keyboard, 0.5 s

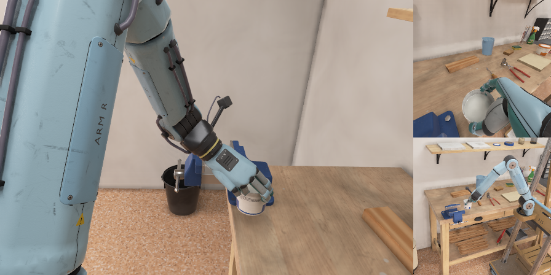R 121 427 577, 41 84 36, 66 0 -75, 72, tips 15 5 124, 24 93 125, 6 91 125, -10 42 56, -22 42 51. Camera 1434, 2 46 89, 100 -4 0

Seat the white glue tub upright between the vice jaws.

> a9 r54 w19 e6 x15
